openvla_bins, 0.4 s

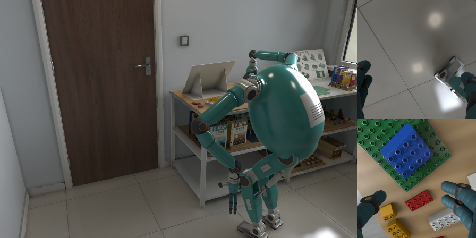R 601 -297 2347, 1 93 37, -100 4 -8, 80, tips 0 -53 146, 12 43 144, -12 45 146. L 303 474 1604, 1 92 39, 11 -38 92, 126, tips 0 75 145, 12 -74 147, -12 -74 147. Base. Camera 1480, 0 -93 -38

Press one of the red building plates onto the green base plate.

123 120 154 130 221 164 100 128 137 122 128 115 120 128 116 118 128 128 128 128 128 128 255 128 128 128 128 128 128 128 128 128 128 128 128
